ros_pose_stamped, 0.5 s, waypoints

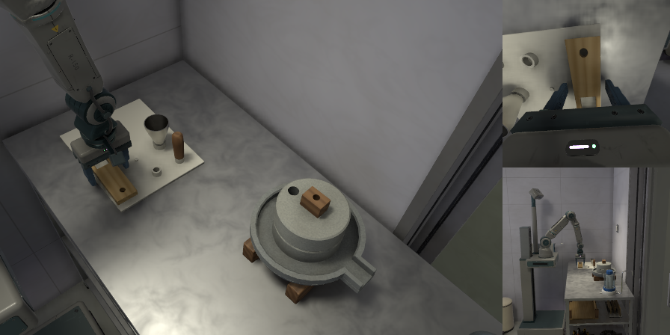R 424 130 31, 0 9 -100, -100 -1 0, 72. Base. Camera 235 -525 807, 45 46 -77, 76 -64 6
pose: {position: {x: 0.4243, y: 0.1297, z: 0.0309}, orientation: {x: -0.712, y: 0.701, z: 0.032, w: 0.030}}
gripper: {position: 0.0719}
base: {forward: 0.0000, left: 0.0000, turn_left: 0.000}

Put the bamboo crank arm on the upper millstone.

pose: {position: {x: 0.4243, y: 0.1299, z: 0.0287}, orientation: {x: -0.711, y: 0.701, z: 0.035, w: 0.034}}
gripper: {position: 0.0319}
base: {forward: -0.0002, left: 0.0000, turn_left: 0.000}
